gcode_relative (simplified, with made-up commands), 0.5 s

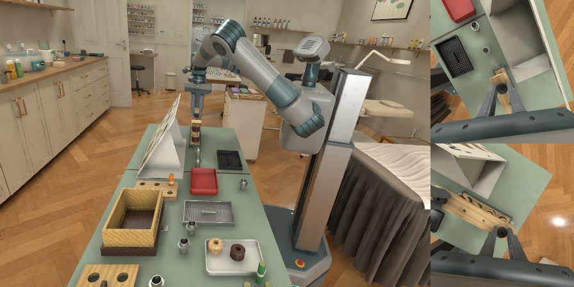R 620 -163 177, 0 0 -100, 58 -81 0, 27. L 573 10 176, 0 0 -100, 100 -2 0, 28. Base. Camera 277 1200 580, 14 -90 -42, -98 -19 9

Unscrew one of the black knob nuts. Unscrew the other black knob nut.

T1 G91 G1 X-0.2 Y0.0 Z0.0 A-0.3 B-0.1 C-59.9 S42.3
T2 G91 G1 X-0.3 Y-0.1 Z0.2 A0.0 B0.0 C-60.4 S42.8
